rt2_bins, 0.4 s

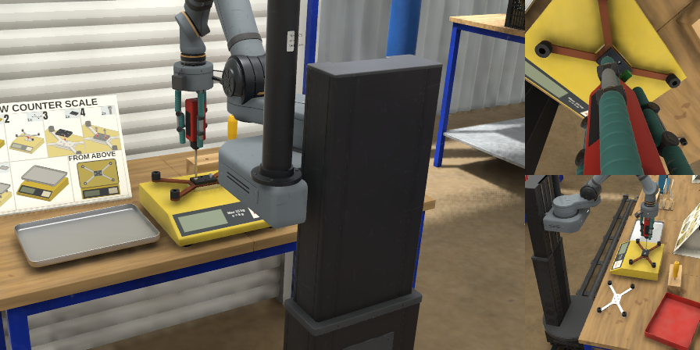R 535 62 212, -1 -1 -100, 100 1 -1, 49. Base. Camera -966 716 768, 80 -46 -37, -49 -87 3

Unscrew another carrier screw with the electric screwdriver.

0 127 128 126 128 128 128 177 128 128 128
